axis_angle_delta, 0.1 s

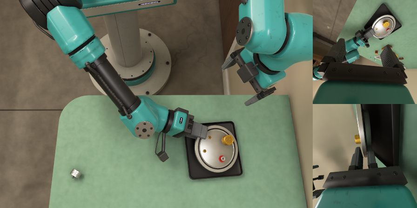R 742 179 903, 39 86 -32, -14 -29 -95, 15. L 685 264 1110, -2 -28 -96, 94 31 -11, 94. Camera 944 11 1769, -34 6 -94, 18 98 -1

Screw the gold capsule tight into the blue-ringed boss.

right position: 0.0 0.0 -0.1; rotation: -0.99 0.16 -0.01 0.8; gripper: 2.0
left position: 0.0 0.0 0.0
